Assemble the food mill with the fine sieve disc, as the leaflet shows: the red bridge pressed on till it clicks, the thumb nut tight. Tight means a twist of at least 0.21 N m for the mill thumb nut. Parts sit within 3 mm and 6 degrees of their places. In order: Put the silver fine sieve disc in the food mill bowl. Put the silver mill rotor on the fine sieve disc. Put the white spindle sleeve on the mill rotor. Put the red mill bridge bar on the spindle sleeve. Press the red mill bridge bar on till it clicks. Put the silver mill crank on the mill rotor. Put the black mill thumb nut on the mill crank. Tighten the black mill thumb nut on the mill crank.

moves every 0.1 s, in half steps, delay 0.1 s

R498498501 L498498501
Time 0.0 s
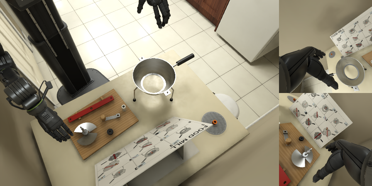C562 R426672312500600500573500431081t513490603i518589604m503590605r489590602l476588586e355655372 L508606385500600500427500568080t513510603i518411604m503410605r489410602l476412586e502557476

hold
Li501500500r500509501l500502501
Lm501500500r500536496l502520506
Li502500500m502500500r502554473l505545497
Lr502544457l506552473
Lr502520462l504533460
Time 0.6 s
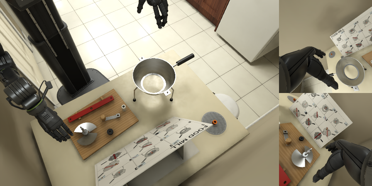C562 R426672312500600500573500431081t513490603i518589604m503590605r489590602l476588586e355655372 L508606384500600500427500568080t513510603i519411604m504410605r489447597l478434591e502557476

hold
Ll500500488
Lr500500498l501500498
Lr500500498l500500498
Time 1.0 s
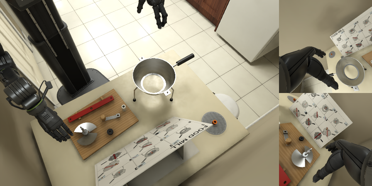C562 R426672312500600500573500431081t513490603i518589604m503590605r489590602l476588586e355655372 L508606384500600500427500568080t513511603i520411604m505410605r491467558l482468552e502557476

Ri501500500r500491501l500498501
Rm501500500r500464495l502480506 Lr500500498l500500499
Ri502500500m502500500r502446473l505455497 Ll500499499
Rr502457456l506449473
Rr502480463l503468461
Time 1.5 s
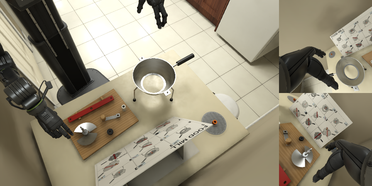C562 R426672312500600500573500431081t513490603i519589604m505590605r490543587l479554589e355655372 L508606384500600500427500568080t513511603i520411604m505410605r491467556l482467550e502557476

Rl502489471
Rl501499488
Rr500500496l501500495
Rr500501497l500501497 B500503497
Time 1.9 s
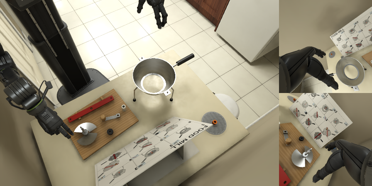C562 R426672312500600500573500431081t513489603i520589604m505590605r491533559l482532553e355655372 L508606384500600500427500568080t513511603i520411604m505410605r491467556l482467550e502557476

Rr500501497l500501497 B502510488
Rl500500499 B504520476
B506531464
B507540453
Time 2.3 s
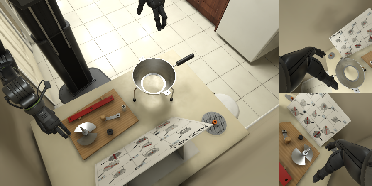C562 R423672313500600500570500428081t513489603i520589604m505590605r492534556l482533550e356655376 L509606381500600500430500572080t513511603i520411604m505410605r491467556l482467550e506557474

B510548444
B512555436
B513560429
B514563425
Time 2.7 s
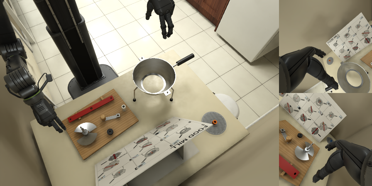C562 R418672320500600500557500418081t513489603i520589604m505590605r492534556l482533550e361655391 L514606373500600500443500582080t513511603i520411604m505410605r491467556l482467550e525557465

B515565423
B515565423
B514563426
B513560430
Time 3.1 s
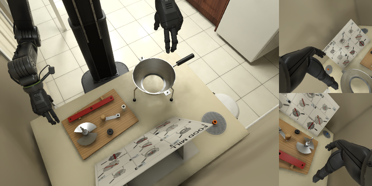C562 R413672329500600500537500407081t513489603i520589604m505590605r492534556l482533550e372655411 L518606360500600500463500593080t513511603i520411604m505410605r491467556l482467550e549557448

B512555436
B510547444
B508539454
B506530464
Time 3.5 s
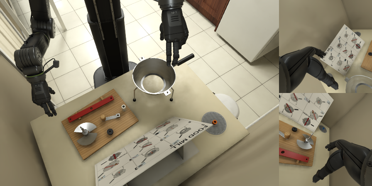C562 R411672337500600500520500402081t513489603i520589604m505590605r492534556l482533550e386655426 L520607349500600500480500598080t513511603i520411604m505410605r491467556l482467550e566557429

B503520476
B501510489
R495500503
hold
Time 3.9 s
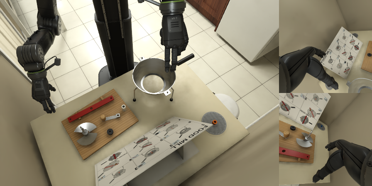C562 R410672340500600500514500401081t513489603i520589604m505590605r492534556l482533550e391655431 L520606345500600500485500599080t513511603i520411604m505410605r491467556l482467550e571557420

hold
hold
hold
hold
